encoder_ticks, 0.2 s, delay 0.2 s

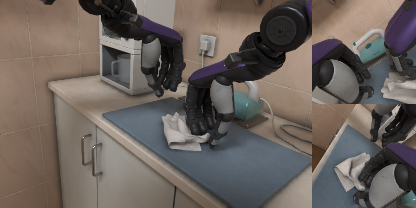R joints -50 125 49 109 88 -35 20, 796 -360 887, 4 -2 -100, 83 56 2, 38, tips 26 50 218, 37 114 219, 7 114 219, -22 115 213, -48 119 191. L joints 122 -5 -126 68 -79 21 -143, 926 -239 965, 17 -17 -97, -71 66 -24, 23, tips 26 -57 217, 37 -106 220, 7 -107 219, -22 -107 213, -48 -111 191. Torso joints 338. Camera 169 -256 1204, 93 5 -37, 8 -99 7
1478,3469,2602,3289,3053,1648,2273,38,26,50,218,37,114,219,7,114,219,-22,115,213,-48,119,191,3441,1990,613,2821,1146,2292,423,23,26,-57,217,37,-106,220,7,-107,219,-22,-107,213,-48,-111,191,338

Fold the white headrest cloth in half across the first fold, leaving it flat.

1477,3469,2601,3289,3050,1650,2276,29,26,56,218,37,111,220,7,110,219,-22,111,213,-48,114,191,3441,1990,613,2821,1146,2292,423,23,26,-57,218,37,-107,219,7,-107,219,-22,-107,213,-48,-110,191,338
